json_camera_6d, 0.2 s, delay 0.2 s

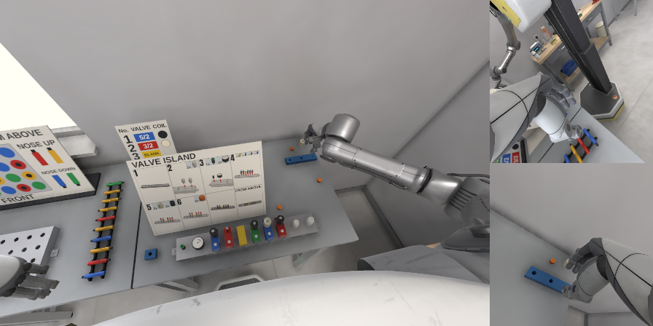R 272 -70 831, 1 58 81, -8 -81 58, 35, tips 14 25 134, 25 76 136, 6 76 135, -11 43 71. L -493 288 471, 0 58 81, -98 -15 11, 45, tips 14 -20 134, 26 -81 136, 6 -81 135, -11 -44 71. Base. Head -11 54. Camera 753, 0 -58 -81
{"right": {"position": [0.272, -0.070, 0.831], "rotation": [-0.997, 0.073, -0.037, -0.081, -0.808, 0.583], "gripper": 0.035, "thumb": [0.014, 0.025, 0.134], "index": [0.025, 0.076, 0.136], "middle": [0.006, 0.076, 0.135], "ring": [-0.011, 0.043, 0.071]}, "left": {"position": [-0.493, 0.288, 0.471], "rotation": [-0.182, 0.800, -0.571, -0.983, -0.148, 0.105], "gripper": 0.045, "thumb": [0.014, -0.020, 0.134], "index": [0.026, -0.081, 0.136], "middle": [0.006, -0.081, 0.135], "ring": [-0.011, -0.044, 0.071]}, "base": [0.000, 0.000, 0.000], "head": [-0.189, 0.949]}

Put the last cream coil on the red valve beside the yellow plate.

{"right": {"position": [0.282, -0.125, 0.909], "rotation": [-0.899, -0.354, 0.256, 0.437, -0.731, 0.524], "gripper": 0.036, "thumb": [0.014, 0.026, 0.134], "index": [0.026, 0.077, 0.135], "middle": [0.006, 0.076, 0.135], "ring": [-0.011, 0.043, 0.071]}, "left": {"position": [-0.493, 0.288, 0.471], "rotation": [-0.182, 0.800, -0.572, -0.983, -0.148, 0.105], "gripper": 0.045, "thumb": [0.013, -0.020, 0.134], "index": [0.026, -0.082, 0.136], "middle": [0.006, -0.082, 0.135], "ring": [-0.011, -0.044, 0.071]}, "base": [0.000, 0.000, 0.001], "head": [-0.188, 0.948]}
